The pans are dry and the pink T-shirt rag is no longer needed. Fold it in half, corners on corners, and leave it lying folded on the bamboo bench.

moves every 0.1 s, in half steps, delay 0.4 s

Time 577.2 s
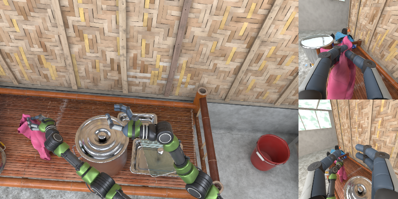C553 R484738407422496563563500578035t500473646i512526647m488526646e587804353 L364830457412516544545500589000t500499644i512490649m488484643e472845366

L550474547502504503500
L550478547502504503500
L552482546502504503500
L554484545502504503500
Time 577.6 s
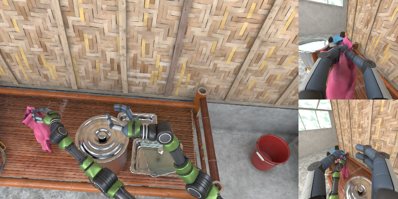C553 R484738407422496563563500578035t500473646i512526647m488526646e587804353 L370824466412512547547500588000t500499644i512490649m488484643e475841371

L555488544502504503500
L556492546502506503500
L556496546502506503500
L558496545501508502500
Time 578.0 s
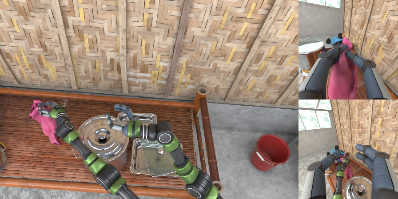C553 R484738407422496563563500578035t500473646i512526647m488526646e587804353 L377822474413510548549500587000t500499644i512490649m488484643e479840375

L557496543501508502500
L557496543501508502500
L556496542501508502500
L559496542501508502500
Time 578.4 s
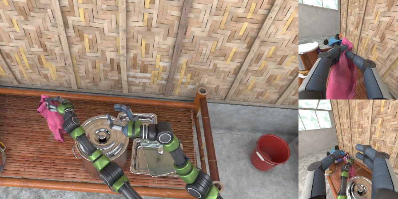C553 R484738407422496563563500578035t500473646i512526647m488526646e587804353 L386821482415508551552500586000t500499644i512490649m488484643e483842379

L558496541501508502500
L559496542501508502500
L558498541500508500500
L560496540500508500500
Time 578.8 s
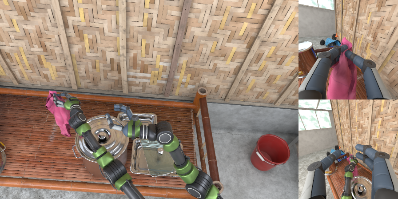C553 R484738407422496563563500578035t500473646i512526647m488526646e587804353 L396821491417507555556500583000t500499644i512491649m488484643e487842382

L561496539500508500500
L560498537501508502500
L563500538501508502500
L562502536500508500500
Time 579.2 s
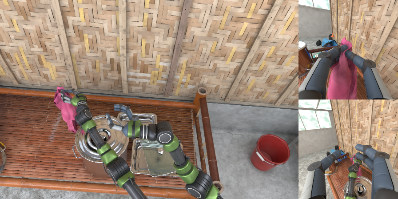C553 R484738407422496563563500578035t500473646i512526647m488526646e587804353 L406821500420507560560500580000t500499644i512491649m488484643e491841386

L564502535500508500500
L563504533500508500500
L559506531500510500500
L554506527500508500500
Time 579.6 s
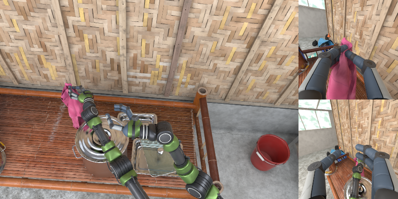C553 R484738407422496563563500578035t500473646i512526647m488526646e587804353 L417822507423507563564500577000t500499644i512491649m488484643e495841389

L538504515500506500500
hold
L508498498
hold
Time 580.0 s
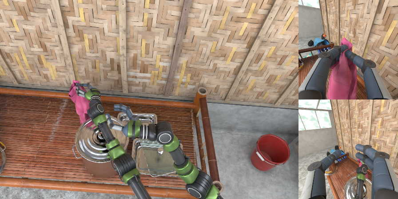C553 R484738407422496563563500578035t500473646i512526647m488526646e587804353 L426823513426507567567500574000t500499644i512491649m488484643e499842391

hold
hold
hold
L504496495
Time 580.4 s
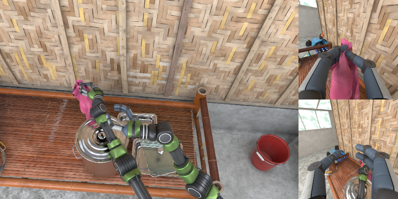C553 R484738407422496563563500578035t500473646i512526647m488526646e587804353 L427824514427507568568500573000t500499644i512491649m488484643e500842392

hold
hold
hold
hold
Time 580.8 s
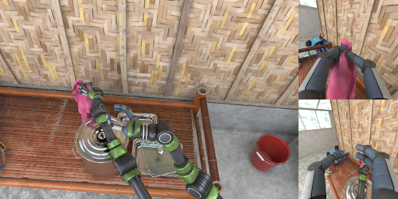C553 R484738407422496563563500578035t500473646i512526647m488526646e587804353 L427824514427507568568500573000t500499644i512491649m488484643e500842392

hold
hold
hold
hold
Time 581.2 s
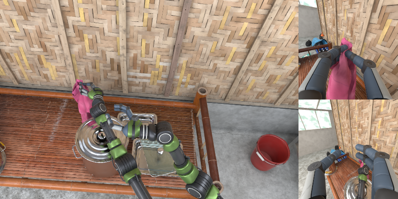C553 R484738407422496563563500578035t500473646i512526647m488526646e587804353 L427824514427507568568500573000t500499644i512491649m488484643e500842392

hold
hold
hold
hold
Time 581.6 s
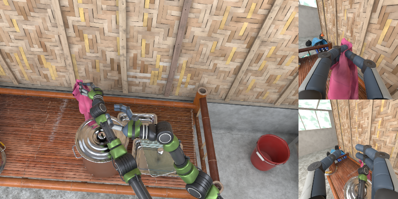C553 R484738407422496563563500578035t500473646i512526647m488526646e587804353 L427824514427507568568500573000t500499644i512491649m488484643e500842392

hold
hold
L500520488498498497500
L496542481493496492500
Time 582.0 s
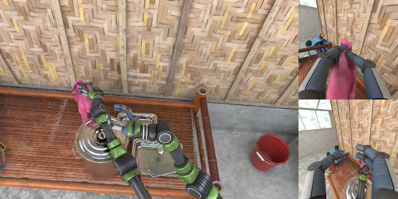C553 R484738407422496563563500578035t500473646i512526647m488526646e587804353 L427824514427507568568500573000t500499644i512491649m488484643e500842392

L489560476490494487500
L484558472489494488500
L475552468490494487500
L467548466491494489500
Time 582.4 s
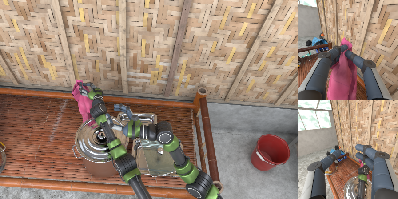C553 R484738407422496563563500578035t500473646i512526647m488526646e587804353 L427827513426510567567500574000t500499644i512490649m488484643e500846392

L458542466492492491500
L453540467493492492500
L452536465493494492500
L453534462493494492500
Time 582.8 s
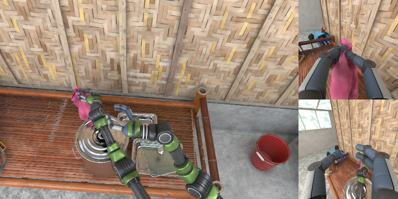C553 R484738407422496563563500578035t500473646i512526647m488526646e587804353 L423837509425519563565500576000t500499644i512490649m488484643e498852390

L451532459494494494500
L453532458494494494500t500480487i500528486m500506498
L455532457496494493500t500486492i500523490m500501500
L455530454496494493500t500489495i500520492m500498501
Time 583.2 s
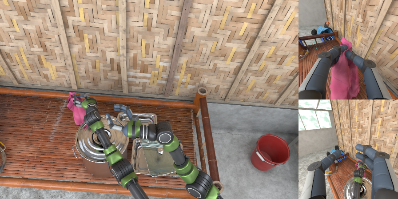C553 R484738407422496563563500578035t500473646i512526647m488526646e587804353 L414845503424525559561500579000t500499644i512490649m488484643e494853388

L455530454496496493500
L454528452495496496500t500489494
L456526451495496496500i500521491m500501500
L457524449495498496500
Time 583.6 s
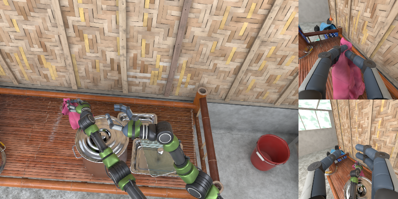C553 R484738407422496563563500578035t500473646i512526647m488526646e587804353 L404852495423531555558500581000t500499644i512490650m488482644e491855385

L456522447497498495500
L458522446497498495500t500488493i500522490m500503499
L459524445497498495500t500485491i500524489m500505498
L461524444497498495500t500482489i500526487m500507497
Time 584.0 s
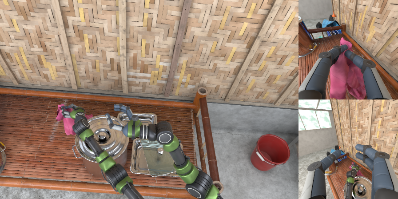C553 R484738407422496563563500578035t500473646i512526647m488526646e587804353 L397856488423534553557500582000t500499644i512490650m488481645e487857381

L465524442498500497500t500480487i500528486m500509497
L466526441498502497500t500478484i500531484m500510496
L471530441499504498500t500475482i500533482m500512495
L474532441499504498500
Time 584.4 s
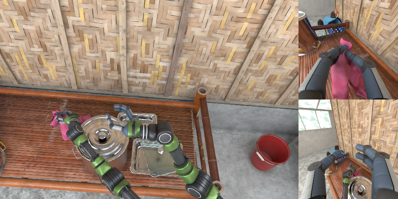C553 R484738407422496563563500578035t500473646i512526647m488526646e587804353 L390861479423538552556500583000t500499644i512490650m488483644e483861376

L480536440500504500500t500476483m500511496
L484538440500504500500
L491540440500506500500
L496540440500506500500
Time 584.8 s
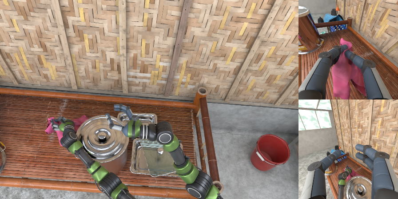C553 R484738407422496563563500578035t500473646i512526647m488526646e587804353 L384867469425539553557500582000t500498644i512490650m488484644e479867371

L499540445499508498500
L499538450499506498500
L500526468
L502512483500502500500
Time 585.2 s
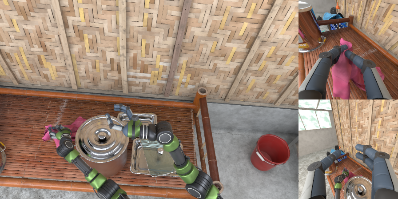C553 R484738407422496563563500578035t500473646i512526647m488526646e587804353 L382874459427540555560500580000t500499644i512490650m488484644e478877364

L501500495
hold
hold
hold
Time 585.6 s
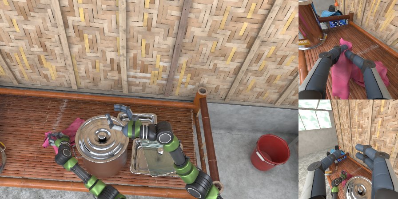C553 R484738407422496563563500578035t500473646i512526647m488526646e587804353 L381880453428540557562500578000t500499644i512490650m488484644e478883360

hold
hold
L502496499
hold
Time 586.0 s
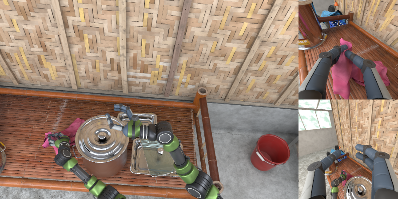C553 R484738407422496563563500578035t500473646i512526647m488526646e587804353 L381880453429540557562500578000t500499644i512490650m488484644e478883360

hold
hold
L501496497
hold
L501500493499502498500
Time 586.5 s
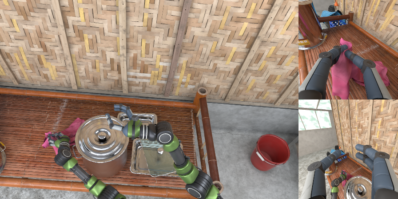C553 R484738407422496563563500578035t500473646i512526647m488526646e587804353 L381880453429540557562500578000t500499644i512490650m488484644e478882360

L498512480495502496500
L497524470493504492500
L494534465494506490500
L487538466497506490500
L484540472
